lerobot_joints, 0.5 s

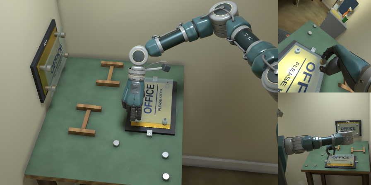R joints 51 86 -73 88 128 -59 -85, 419 -415 910, 0 0 -100, 36 93 0, 27, tips 14 25 125, 24 67 125, 5 68 125, -10 41 61, -22 40 55. Torso joints 748. Base. Camera 597 399 1919, -15 -67 -73, -98 21 1
{"j1.pos": 51.0, "j2.pos": 86.4, "j3.pos": -72.7, "j4.pos": 88.4, "j5.pos": 128.0, "j6.pos": -58.7, "j7.pos": -85.5, "grip.pos": 28, "thumb_x.pos": 13.9, "thumb_y.pos": 25.3, "thumb_z.pos": 124.8, "index_x.pos": 24.2, "index_y.pos": 66.9, "index_z.pos": 124.8, "middle_x.pos": 5.2, "middle_y.pos": 67.8, "middle_z.pos": 125.0, "ring_x.pos": -10.2, "ring_y.pos": 40.9, "ring_z.pos": 60.5, "little_x.pos": -21.6, "little_y.pos": 40.1, "little_z.pos": 54.7, "t1.pos": 747.7, "forward.pos": 0.0, "left.pos": 0.0, "turn_left.pos": 0.0}

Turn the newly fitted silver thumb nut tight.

{"j1.pos": 61.7, "j2.pos": 69.2, "j3.pos": -75.0, "j4.pos": 73.2, "j5.pos": 111.9, "j6.pos": -100.0, "j7.pos": -130.4, "grip.pos": 26, "thumb_x.pos": 14.0, "thumb_y.pos": 25.1, "thumb_z.pos": 124.8, "index_x.pos": 24.2, "index_y.pos": 66.0, "index_z.pos": 125.0, "middle_x.pos": 6.3, "middle_y.pos": 65.5, "middle_z.pos": 124.9, "ring_x.pos": -10.3, "ring_y.pos": 41.6, "ring_z.pos": 59.9, "little_x.pos": -21.3, "little_y.pos": 39.9, "little_z.pos": 54.7, "t1.pos": 747.6, "forward.pos": 0.1, "left.pos": -0.2, "turn_left.pos": 0.0}
